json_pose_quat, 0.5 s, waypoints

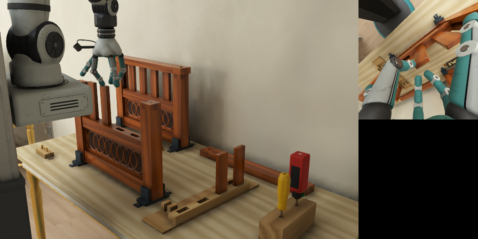R 334 188 358, -2 1 -100, 99 14 -2, 28, tips 0 -22 147, 113 -37 129, 13 18 147, -12 18 146, -111 -36 131. Base. Camera -218 -1112 650, 52 80 -30, 84 -55 -1
{"arm": {"position": [0.334, 0.188, 0.358], "rotation": [0.008, -0.656, -0.755, 0.004], "gripper": 0.028, "thumb": [0.000, -0.022, 0.147], "index": [0.113, -0.037, 0.129], "middle": [0.013, 0.018, 0.147], "ring": [-0.012, 0.018, 0.146], "little": [-0.111, -0.036, 0.131]}, "base": [0.000, 0.000, 0.000]}

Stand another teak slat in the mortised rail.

{"arm": {"position": [0.432, 0.011, 0.353], "rotation": [0.006, -0.847, -0.531, 0.001], "ring": [-0.012, 0.017, 0.146], "little": [-0.113, -0.037, 0.128]}}
